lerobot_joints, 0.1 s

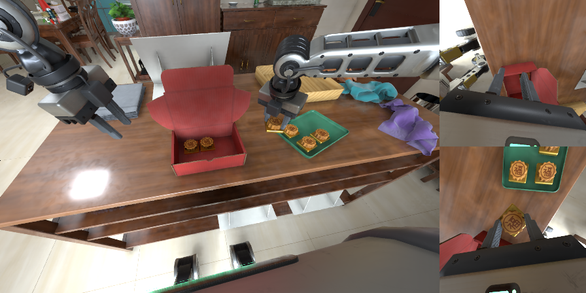R joints 107 54 -110 114 -99 86 -67, 437 -266 127, 17 -22 -96, -79 -61 0, 48. L joints 90 51 -76 112 -84 92 -50, 421 168 197, 8 -17 -98, 92 -36 14, 34. Torso joints 391. Base. Head -12 50. Camera 115 -16 440, 63 -13 -77, -20 -98 0
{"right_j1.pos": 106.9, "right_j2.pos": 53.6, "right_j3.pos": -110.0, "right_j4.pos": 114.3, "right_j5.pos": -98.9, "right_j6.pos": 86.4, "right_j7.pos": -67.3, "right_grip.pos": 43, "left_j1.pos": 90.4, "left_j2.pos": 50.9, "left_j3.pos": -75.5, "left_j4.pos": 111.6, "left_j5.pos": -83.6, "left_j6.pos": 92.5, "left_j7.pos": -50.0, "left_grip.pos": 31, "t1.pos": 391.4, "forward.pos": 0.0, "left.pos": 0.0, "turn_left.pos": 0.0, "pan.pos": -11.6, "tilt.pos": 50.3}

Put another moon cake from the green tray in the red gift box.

{"right_j1.pos": 107.4, "right_j2.pos": 49.8, "right_j3.pos": -109.8, "right_j4.pos": 117.9, "right_j5.pos": -98.7, "right_j6.pos": 84.2, "right_j7.pos": -71.6, "right_grip.pos": 38, "left_j1.pos": 90.5, "left_j2.pos": 50.8, "left_j3.pos": -75.5, "left_j4.pos": 111.5, "left_j5.pos": -83.5, "left_j6.pos": 92.6, "left_j7.pos": -50.1, "left_grip.pos": 31, "t1.pos": 390.3, "forward.pos": 0.0, "left.pos": -0.1, "turn_left.pos": 0.0, "pan.pos": -11.5, "tilt.pos": 50.3}
